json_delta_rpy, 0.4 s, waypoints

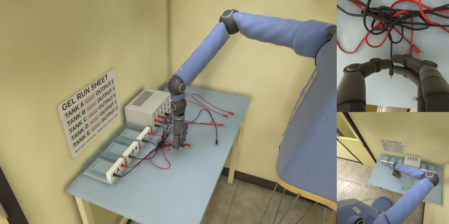R 682 -159 38, 0 0 -100, 18 -98 0, 0, tips 0 -15 159, 15 6 160, -15 11 160. Base. Camera 136 843 1016, 43 -71 -55, -86 -51 -2

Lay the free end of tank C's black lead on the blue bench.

{"arm": {"position": {"x": -9.6, "y": -6.1, "z": 0.8}, "rotation": {"roll": 0.1, "pitch": 0.0, "yaw": 5.0}, "thumb": {"thumb_x": 0.0, "thumb_y": 1.6, "thumb_z": -1.2}, "index": {"index_x": 0.0, "index_y": -1.0, "index_z": -0.7}, "middle": {"middle_x": 0.0, "middle_y": -2.0, "middle_z": -0.8}}}
